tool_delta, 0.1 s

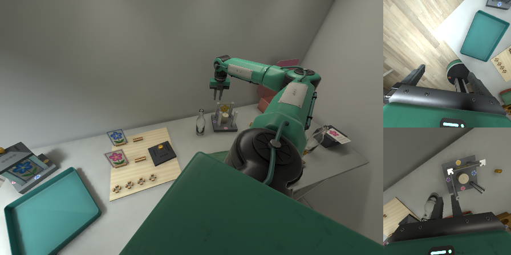R 160 485 755, 0 100 0, 100 0 -5, 20. L -659 256 -110, 0 100 0, 55 0 84, 110. Base. Head -57 44. Camera 719, 0 70 71, 100 0 0

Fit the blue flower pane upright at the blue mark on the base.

R484456478500500510516 L500500500 B500500500
